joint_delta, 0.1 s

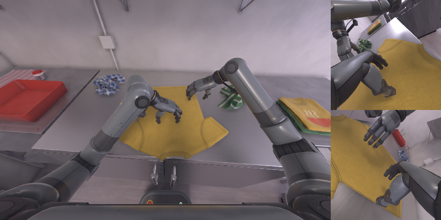R joints 35 47 -16 104 85 -84 -53, 586 -175 72, 22 5 -97, 1 100 5, 67, tips 17 5 124, 27 88 125, 6 89 125, -16 87 121. L joints 28 22 -29 128 57 -96 -14, 437 -12 59, 0 -1 -100, -15 99 -1, 69, tips 17 -4 124, 27 -89 125, 6 -91 125, -16 -88 121. Torso joints 601. Base. Head 0 49. Camera 128 0 484, 66 0 -75, 0 -100 0

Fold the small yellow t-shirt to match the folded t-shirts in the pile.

R535482486442490511451492t500504500i500495500m500495500r500495500 L547459448453476521520494t500497500i500504500m500505500r500503500 B500500500 E499500
